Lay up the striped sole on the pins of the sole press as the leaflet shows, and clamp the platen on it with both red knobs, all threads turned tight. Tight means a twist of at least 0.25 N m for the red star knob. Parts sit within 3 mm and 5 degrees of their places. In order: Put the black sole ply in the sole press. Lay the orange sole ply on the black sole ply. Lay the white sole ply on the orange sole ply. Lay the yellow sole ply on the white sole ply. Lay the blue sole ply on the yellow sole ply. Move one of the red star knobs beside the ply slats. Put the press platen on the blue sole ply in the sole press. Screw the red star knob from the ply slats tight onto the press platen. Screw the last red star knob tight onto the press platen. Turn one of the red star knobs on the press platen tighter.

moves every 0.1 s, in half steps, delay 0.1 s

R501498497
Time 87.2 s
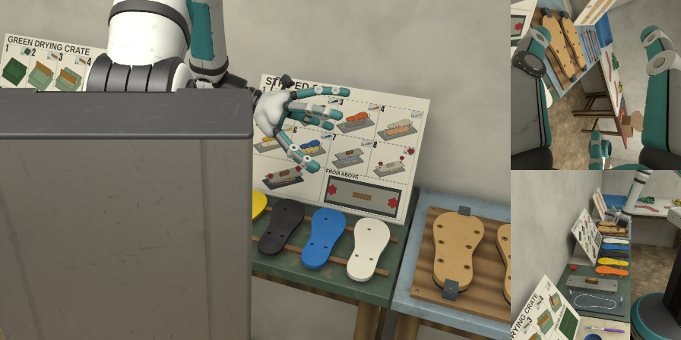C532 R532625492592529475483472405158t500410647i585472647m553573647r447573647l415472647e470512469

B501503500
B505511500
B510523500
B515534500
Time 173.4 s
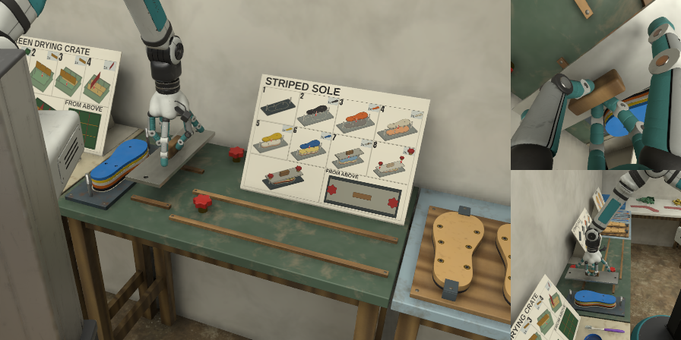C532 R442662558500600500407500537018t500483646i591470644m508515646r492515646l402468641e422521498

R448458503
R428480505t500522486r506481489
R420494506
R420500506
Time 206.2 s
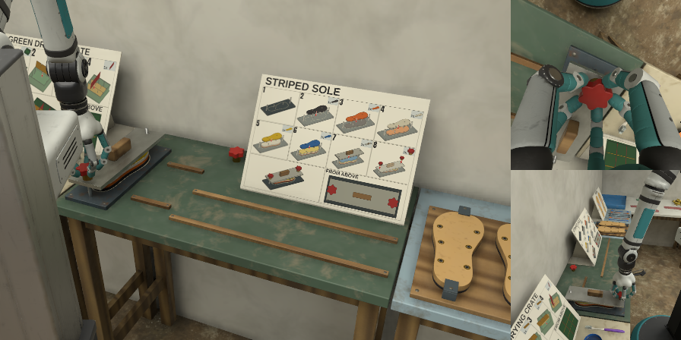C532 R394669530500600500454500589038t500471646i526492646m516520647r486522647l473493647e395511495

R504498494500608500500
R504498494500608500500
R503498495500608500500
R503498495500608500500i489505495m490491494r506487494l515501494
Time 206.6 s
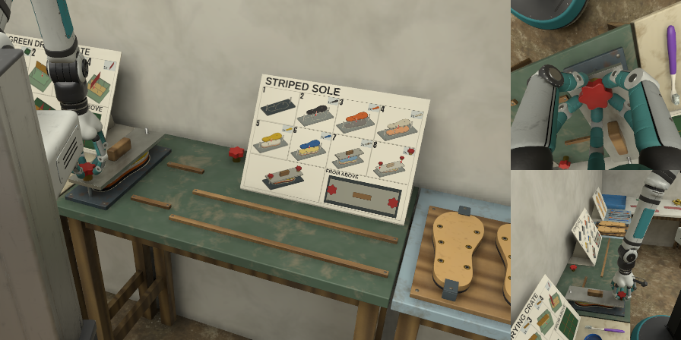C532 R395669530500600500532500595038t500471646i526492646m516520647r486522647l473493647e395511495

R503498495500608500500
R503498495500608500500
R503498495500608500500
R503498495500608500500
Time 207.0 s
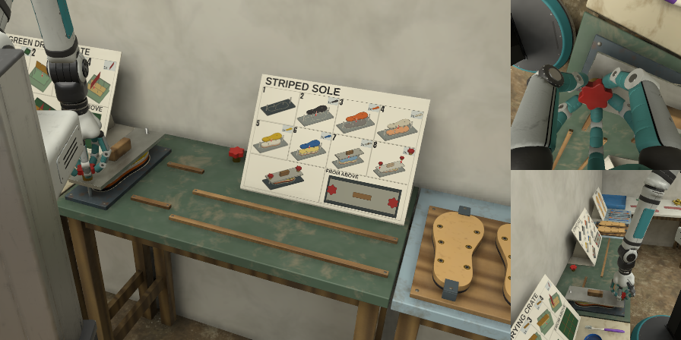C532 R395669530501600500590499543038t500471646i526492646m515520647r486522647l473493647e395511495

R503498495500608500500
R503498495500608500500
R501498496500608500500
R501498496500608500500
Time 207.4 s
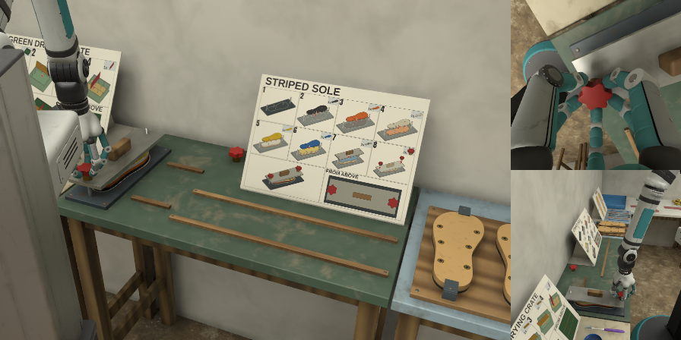C532 R395669530500600500594500465038t500470646i526492646m515520646r486521647l473493647e396511495

R501498496500608500500
R501498496500608500500
R501498497500602500500i490504496m490490494
R501498497500574500500
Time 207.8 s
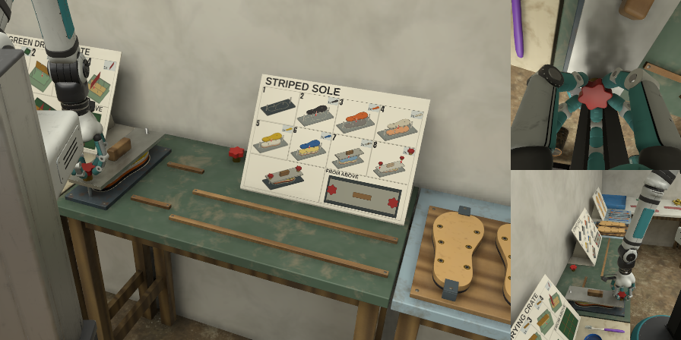C532 R395669530500600500541500409038t500470646i526492646m515520646r485521647l473493647e396511495

R501498497500544500500
R501498497500520500500
hold
hold
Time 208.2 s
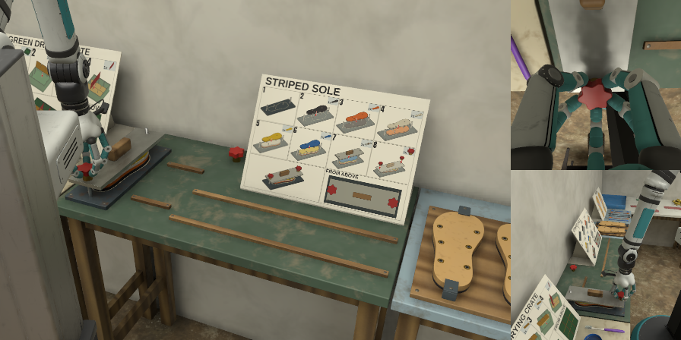C532 R395669530500600500521500402038t500470646i526492646m515520646r485521647l473492647e396511495

R501498497500498500500t500506498i493504497m493493496r506491496l512502496
R501498497500496500500t500502499i498501499m498498499r502497499l504501499
R501498497500496500500t500499500i501500500m501500500r500501500l499500500
R501498497500492500500m501500500
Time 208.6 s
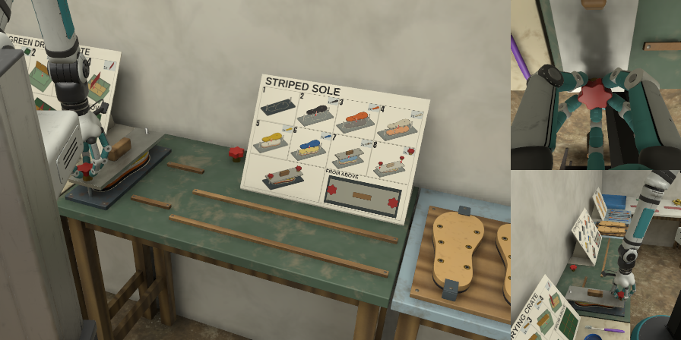C532 R395669530500600500523500403040t500469646i527492647m515521647r485522647l471492648e396511495

R499498498500484500500t500499500m500501500r500501500
R499498498500470500500i501500500m500501500r499501500l499500500
R502498499500440500500t500497500i502499500m502502500r498502500l497499500
R502498499500410500500t500496499i503497499m503503499r498503499
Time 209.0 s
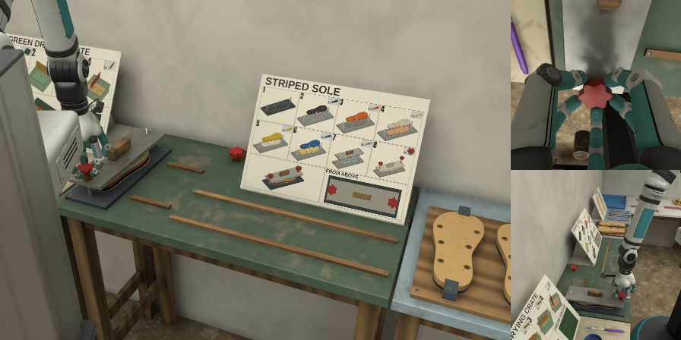C532 R395669530500600500547500412043t500467647i529492647m516523647r484523647l470492647e396511495

R502500499500396500500t500498499
R501500497500392500500i502498499
R501498497500392500500t500502500i502499500m501501500r499501500l498499499
R501498497500392500500m502503500r498502500l499499499
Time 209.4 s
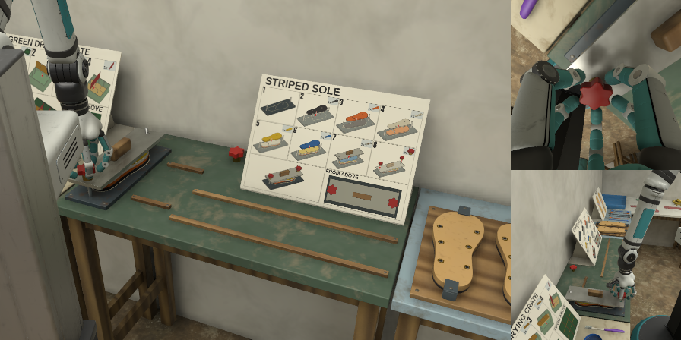C532 R395669530500600500596499472048t500465646i532490646m518525646r482525646l468491647e395511495

R502498499501392502500t500501501
R502498499501392502500l500499500
R502498499500394500500
R501498497500394500500
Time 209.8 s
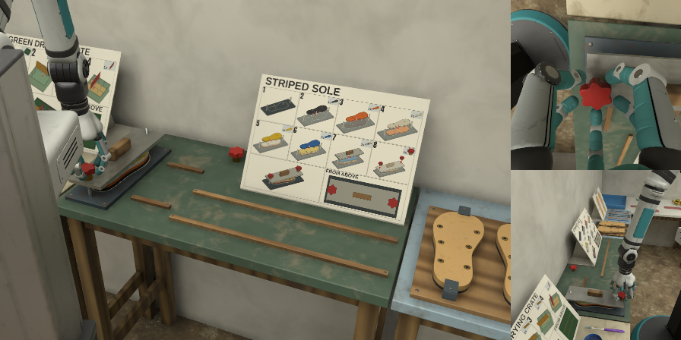C532 R395669530500600500587500549051t500466647i532490646m520528646r481527646l467490647e396511495

R501498497500392500500
R501498497500392500500
R501498497500392500500
R501500497500392500500
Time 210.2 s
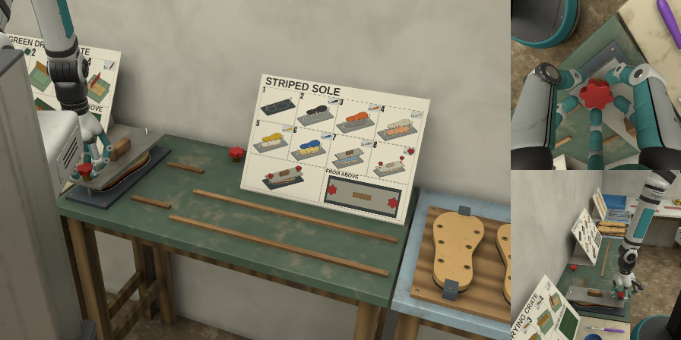C532 R395669530500600500515500599052t500466647i532490646m520528646r481527646l467490647e396511495

R502500499500392500500
R502498499500394500500
R501498497500394500500
R501498497500392500500
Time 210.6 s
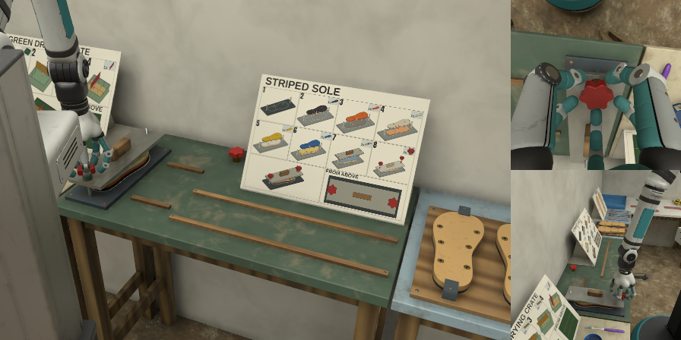C532 R395669530500600500448500585052t500466647i532490646m520528646r481527646l467490647e396511495

R501498497500392500500
R502498499500392500500
R502498499500392500500
R501498497500392500500
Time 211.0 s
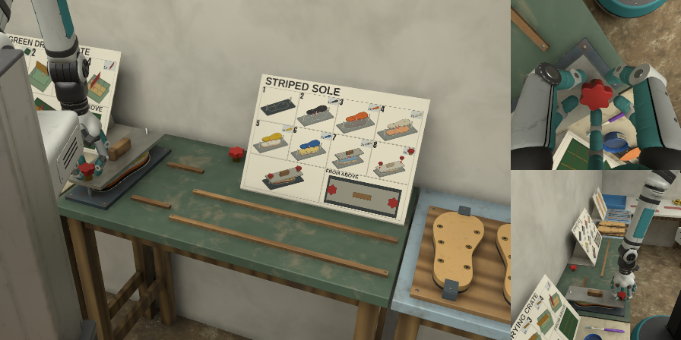C532 R395669530500600500402500521052t500466647i532490646m520528646r481527646l467490647e396511495

R501498497500392500500
R501498497500392500500
R502500499500394500500
R502500499500394500500
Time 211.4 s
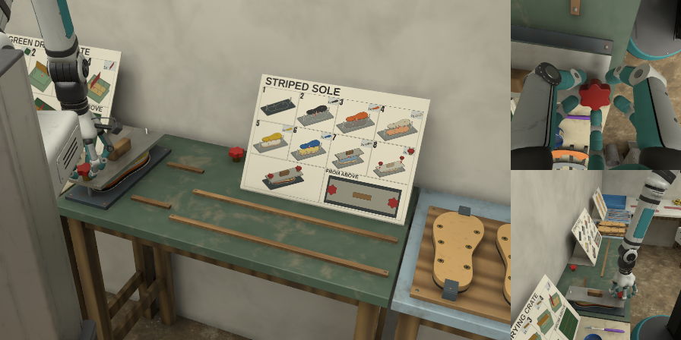C532 R395669530500600500417500445052t500466647i532490646m520528646r481527646l467490647e395511495

R501498497500392500500
R501498497501398502500
R502498499501426502500
R502498499502456499500
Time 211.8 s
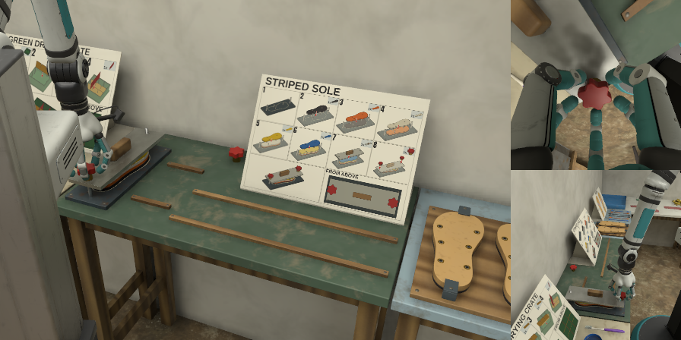C532 R395669530500600500472500404052t500466647i532490646m520528646r481527646l467490647e396511495

R502498499502480499500
hold
hold
hold
R501498497500502500500t500504500i498501501m498498501r501498501l503501500
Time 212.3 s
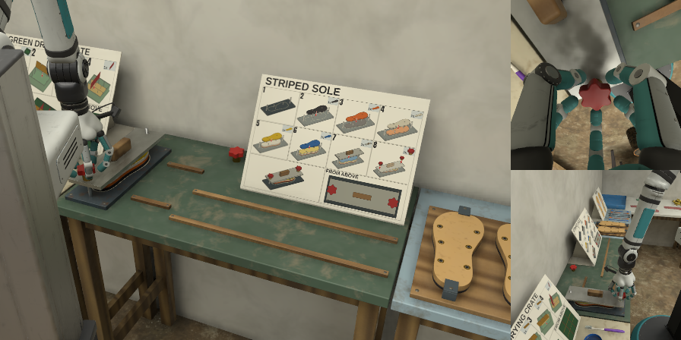C532 R395669530500600500480500402051t500466647i532490646m520528646r481527646l467490647e396511495

Rt500505500i497501501m498497501r502497501l505501500
R501498497500504500500t500505500i496501500m497496500r502496500
R501498497500508500500t500505500i495502500m497495500r503495500l505501500
R501500497500516500500t500505500i495502500m496495500r503495500l505502500
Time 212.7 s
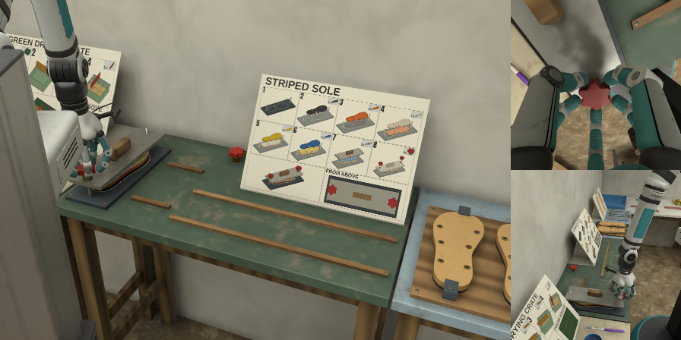C532 R395669530500600500477500403043t500472647i529491647m518524647r482524647l472491647e395511495

R502500499500528500500t500500499i495502500m497495500r500499500l505502500
R504500499500560500500t500502499i498501499m498498499r502497499l503501499
R503500497501592502500t500506498i494502497m495494496r505493496l507502497
R501500497501606502500t500510497i490504495m492490494r508488494l512503494
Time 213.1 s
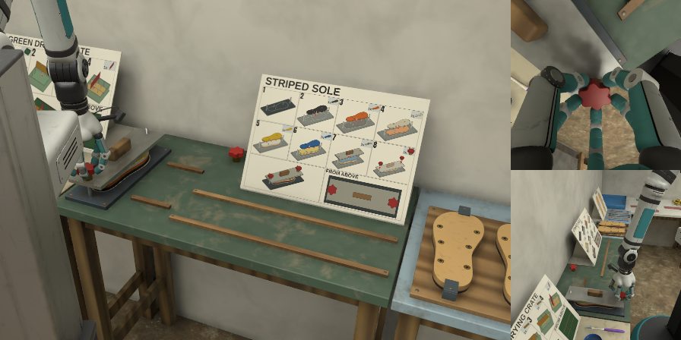C532 R395669530500600500439500421041t500472647i526491647m517523647r483524647l473492647e396511495

R502500499500608500500t500510496i488504494m491489493r509487493l514503493
R502498499500608500500i489504495m491489494l513503494
R501498497500608500500
R502498499500608500500
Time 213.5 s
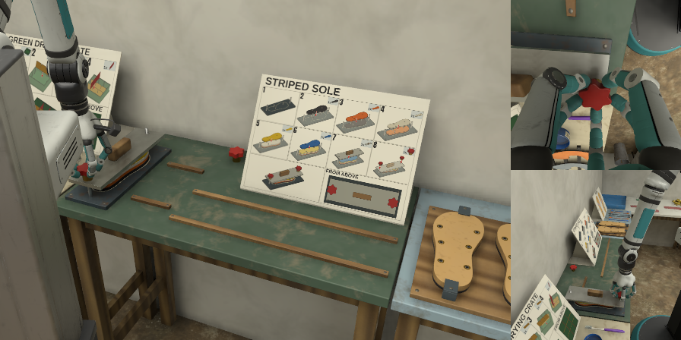C532 R395669530500600500400500499039t500474647i526492646m517522647r483523647l474492646e396511495

R504498499500608500500
R504498499500608500500
R504498499501606502500
R504498499501606502500
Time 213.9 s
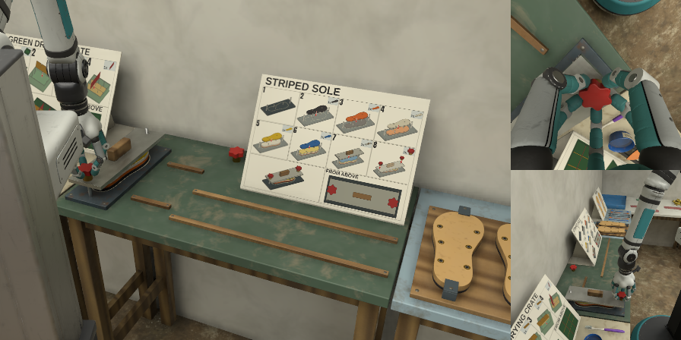C532 R395669530500600500423500563039t500474647i526492646m517522647r484523647l474492646e396511495

R504498499500608500500
R504498499500608500500
R503498497500608500500i489505495m490490494l512502495
R503498497500608500500
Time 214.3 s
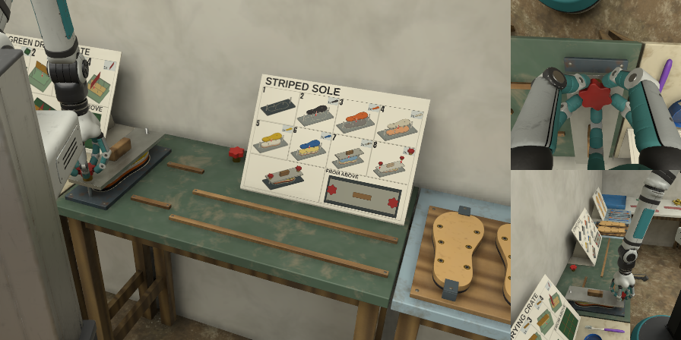C532 R394670530500600500492500600039t500474647i526492646m517522647r484524647l474492646e396511495

R503498497500608500500
R503498497500608500500
R503498497500608500500
R503498497500608500500
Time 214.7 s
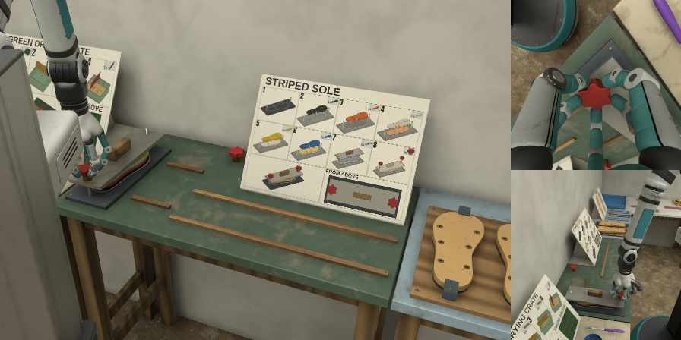C532 R394670530500600500566500575039t500474647i526492646m517523647r484523647l474492646e395511495

R503498497500608500500
R503498497500608500500
R503498497500608500500
R503498497500608500500m489490494
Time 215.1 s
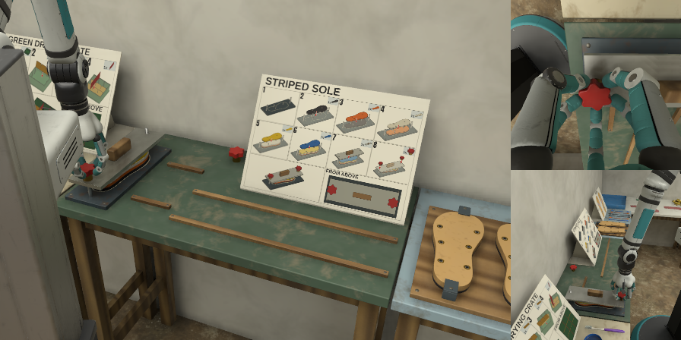C532 R395670530500600500600500505039t500474647i526492646m517523647r483523647l474492646e396511495

R503498497500608500500
R503498497500608500500
R503498495500608500500
R503498495500608500500
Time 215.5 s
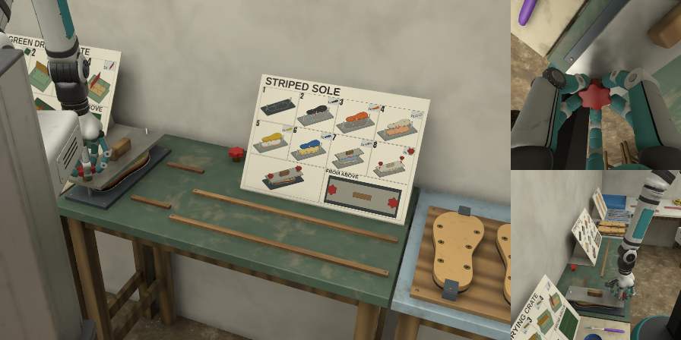C532 R395670530500600500573500432039t500473647i526492646m517523647r483523647l474491647e396511495

R503498497500602500500
R501498497500574500500
R501498497500544500500
R501498497500520500500
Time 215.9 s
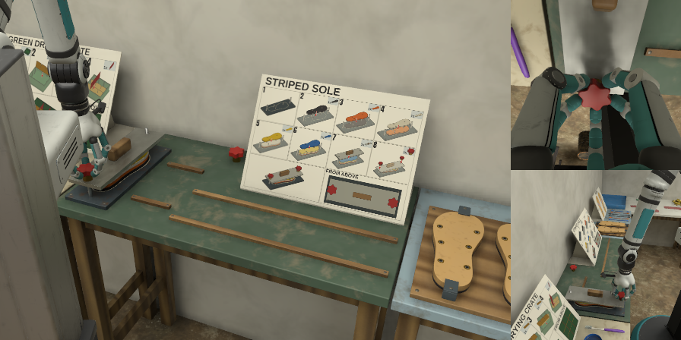C532 R395670530500600500523500403039t500473647i526492646m516523647r483523647l474491647e396511495

hold
hold
Rt500507497i492504497m493493496r507491496l509503496
R501498497500502500500t500502499i497501499m497497499r502497499l503501499
Rt500499500i501500500m500501500r500501500l499500500
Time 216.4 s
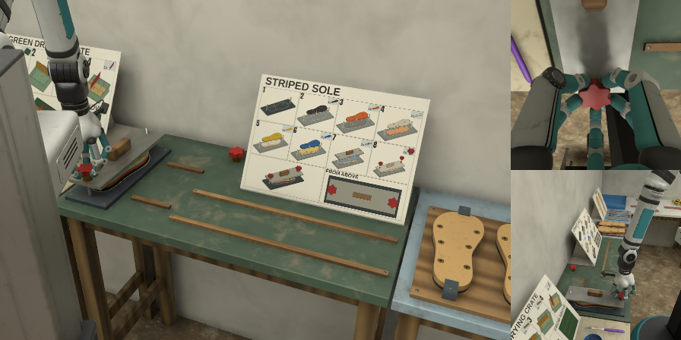C532 R395670530500600500522500402040t500473647i526492646m517523647r483523647l473491647e396511495

R501498497500502500500
R501492497502500499500t500499500i501500500m500501500r500501500
R506480500508496499500m500501500r499501500l499500500
R529450511529496499500t500497500i503499500m502502500r498502500l497499500
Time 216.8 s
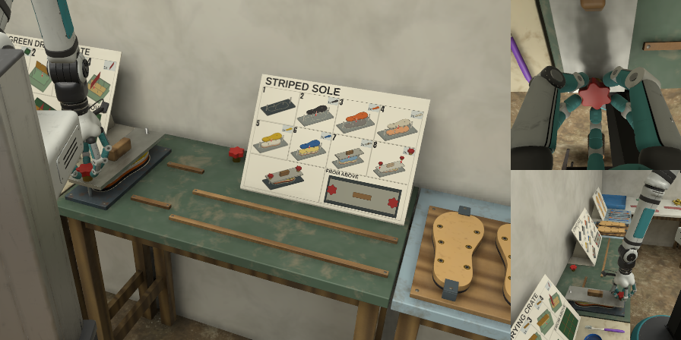C532 R395668530500600502523502403044t500471647i527491647m517524647r482525648l471491647e396509494

R552430523550498498500t500494499i506498499m504505499r496505499l494498499
R560442526553498495500t500493500i506498500r498504499
R558468527548496492500r499503499l496499500
R575478540551492483500t500498500
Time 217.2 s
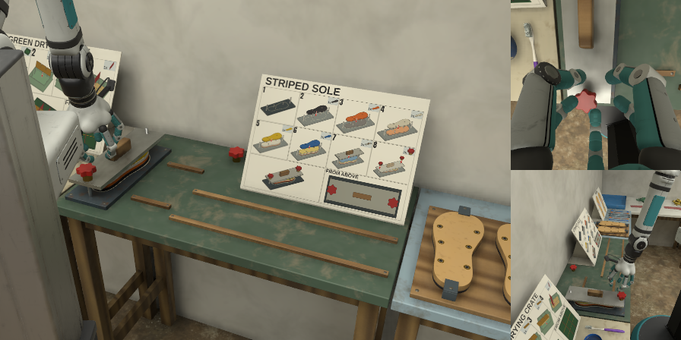C532 R406657537503593537526535410056t500465647i533489646m521529646r478530647l466489646e402501485

R593474549558490472500r501500500
R608476557544486466500
R613482559516484467500i501500500
R598490553499484471500r500499500
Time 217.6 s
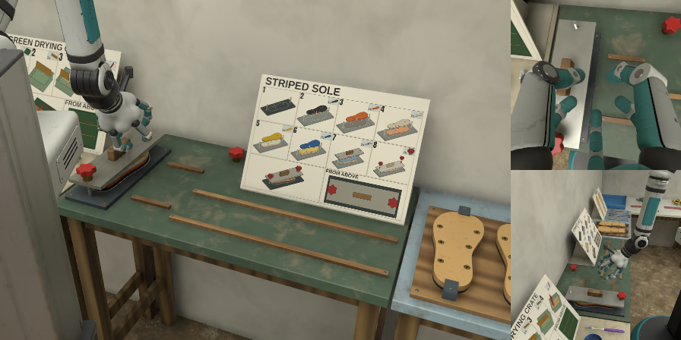C532 R428652550515577562544551426056t500464646i534489647m521529646r479530647l466489647e412505487

R575496540494486477500
R584506550490478472500
R619518570485466456500
R623528570479460456500
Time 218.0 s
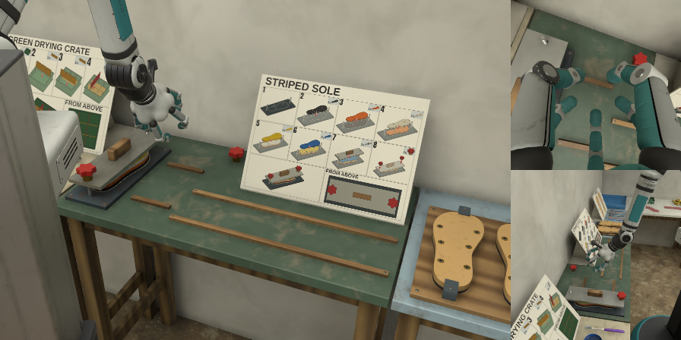C532 R452654564524577560571528435056t500464646i534489647m521529646r479529647l466489647e421511490

R596532554476464468500
R560526533478474480500
R531516517484484491500
R518510509488490496500
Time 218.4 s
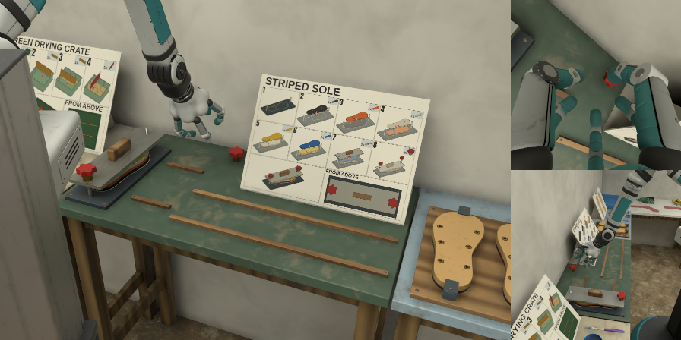C532 R464659571524581553583511446056t500464646i534489647m521529646r479529647l466489647e428519494

R515510506489492498500
R513510508489492499500
R513508508491492499500
R517508507491492497500
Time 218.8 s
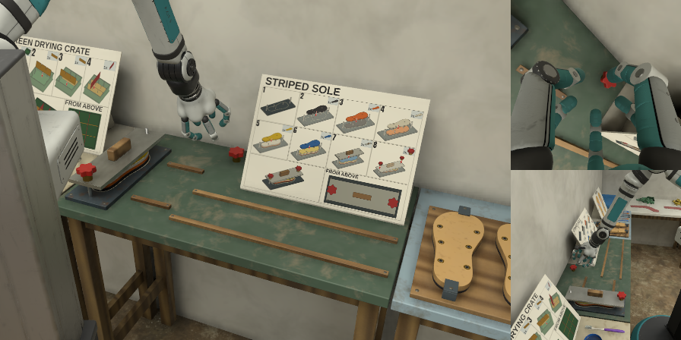C532 R467662573522585548587505451056t500464646i534489647m521529646r479529647l466489647e430521495

R519510506488492496500
R518510509487490498500
R525522517477480501500
R541536526463468504500
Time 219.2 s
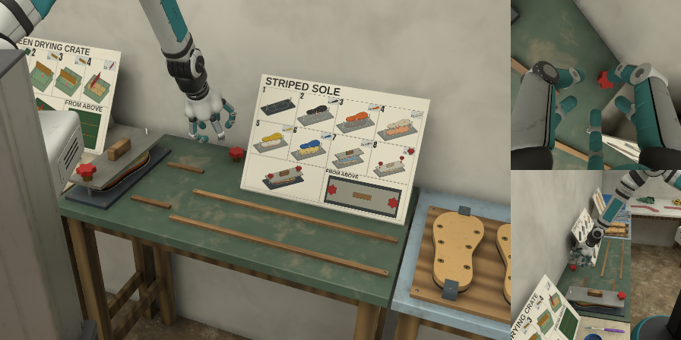C532 R471666575520590539591498458056t500464646i534489647m521529646r479529647l466489647e432526497

R549542532458462508500
R547538526460464507500
R534526518471470508500
R523516511479480507500
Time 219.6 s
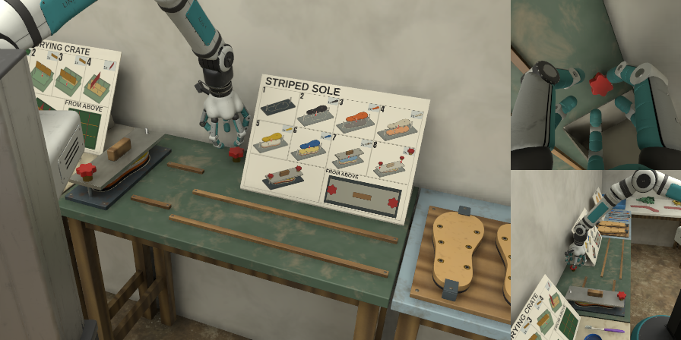C532 R480674581507598516599496485056t500464646i534489647m521529646r479529647l466489647e438546503

R512506504489490504500
R504500501496496501500
R499498498
hold
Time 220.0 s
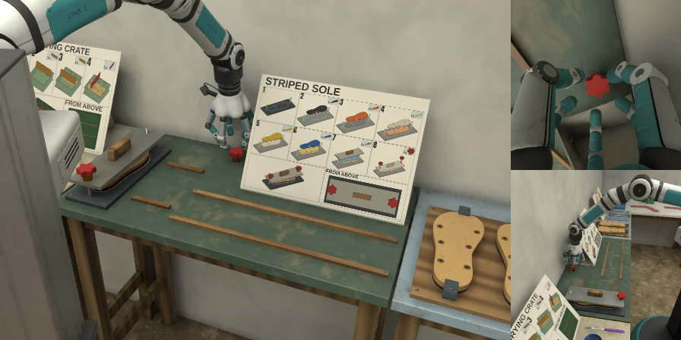C532 R482676581504599511599497490056t500464646i534489647m521529646r479529647l466489647e439551503

hold
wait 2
R496496499
hold
hold
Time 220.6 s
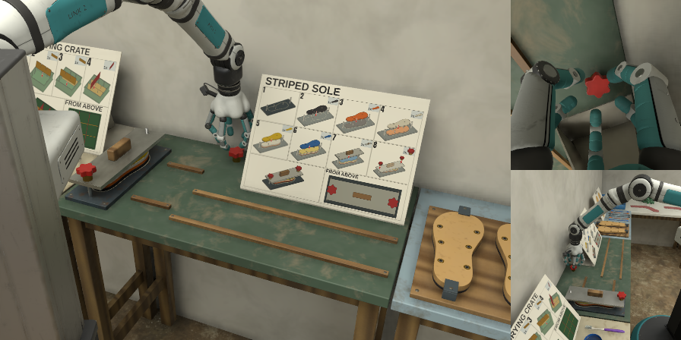C532 R481675581504599511599497489056t500464646i534489647m521529646r479529647l466489647e439551503

R499498498
hold
R501502497
R507512496
R513524496
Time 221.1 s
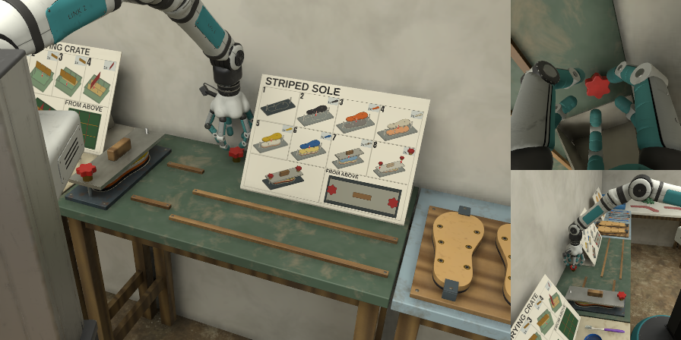C532 R482677581504599511599497489056t500464646i534489647m521529646r479529647l466489647e440552504

R512532498
R508534497
R502528499
R500518500
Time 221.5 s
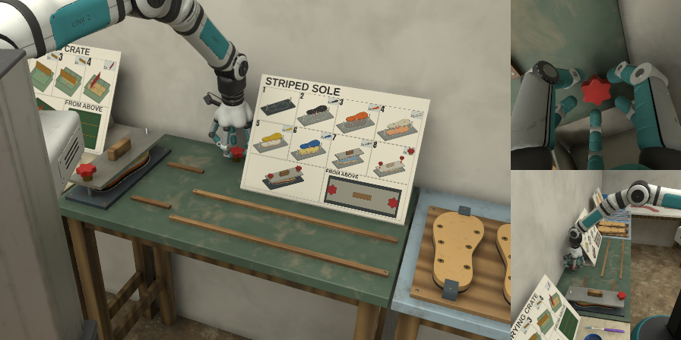C532 R484684581504599511599497489056t500464646i534489647m521529646r479529647l466489647e441559504

R500510500
hold
hold
hold
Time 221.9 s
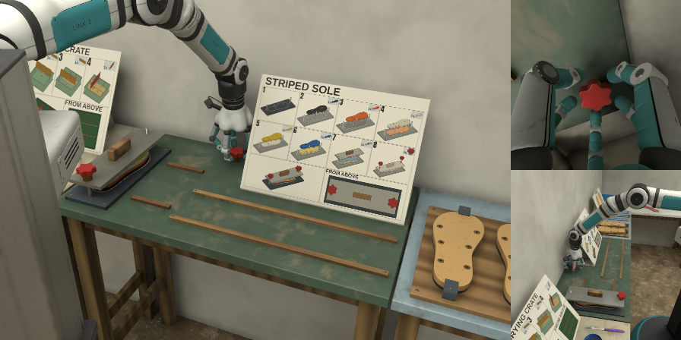C532 R484685581504599511599497489056t500464646i534489647m521529646r479529647l466489647e441561504

Rt500502500i498500500m499499500r502498500l502501500
Rt500505500i495501500m497497500r503496500l505501500
Rr503496500
Rt500505500i495502500m498497500r503496500l505501500
Rt500505500i495502500m498496500r503496500l505502500
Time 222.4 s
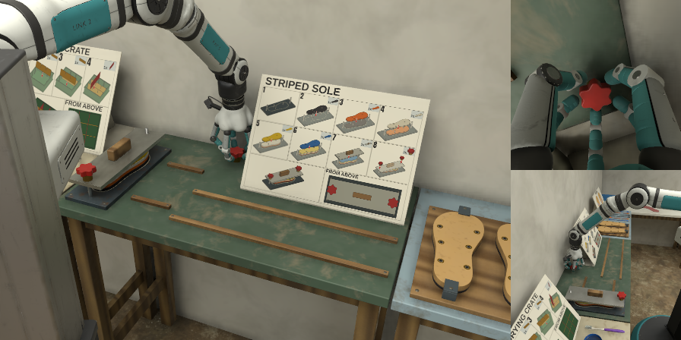C532 R484685581504599511599497489046t500470646i529490647m519526646r482525647l471490647e441561504

Rt500505500i495502500m498496500r503496500l505502500
Rt500505500i495502500m498497500r502498500l505502500
Rt500499500i499500500r500500499l501500500
Rt500503498i494502497m497496498r504494497l506502497
Rt500507497i490503495m494492496r507490495l510503495
Rt500508497i489504495m494492496r508489495l511504495
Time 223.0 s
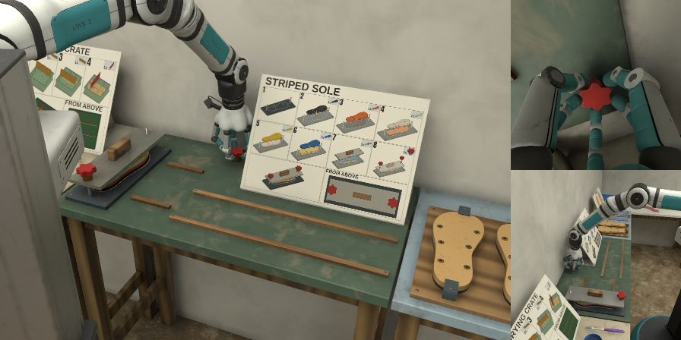C532 R484685581504599511599497489041t500472646i527491647m517524646r483523647l474491647e441561504

Rt500508497i488504495m493491496r508489495l512504495
Ri487504494m493491495r508489494l512504494
hold
Rt500508496
R497490499
R497470497500496500500
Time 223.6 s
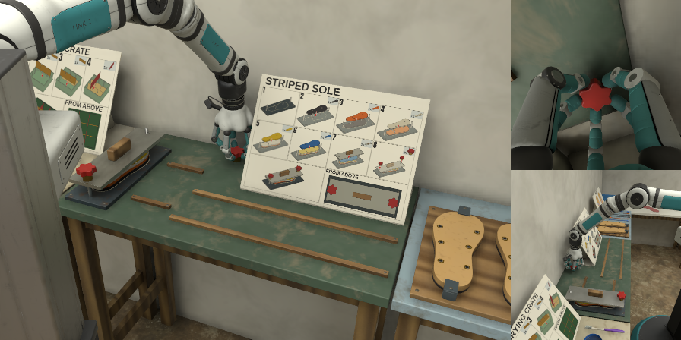C532 R484685581504599511599497489040t500473646i526491646m517523646r483523646l474491646e441560504

R493448498500492500500
R476426504500490500500
R454418507500486500500
R430420511500484500500
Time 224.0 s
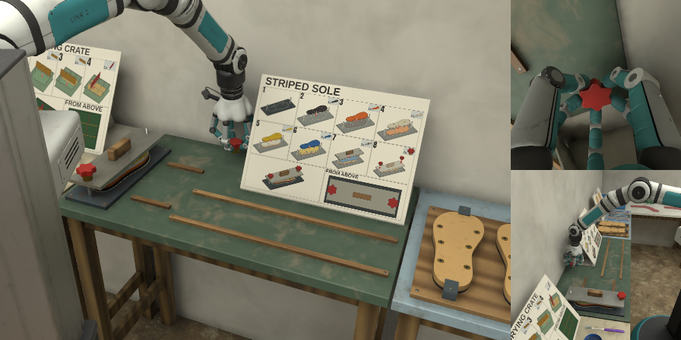C532 R481674582504599512600497496040t500473646i526491646m517523646r483523646l474491646e438547503

R411434513501484502500
R398454516501484502500
R392472517498484501500
R387490517498484501500
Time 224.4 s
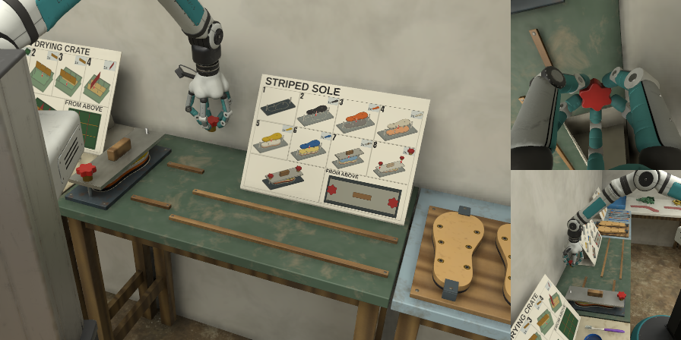C532 R458661586502599512600497509040t500473646i526491646m517523646r483523646l474491646e427535504

R386502517500484500500
R386506517500486500500
R390506518500486500500
R404504516500486500500
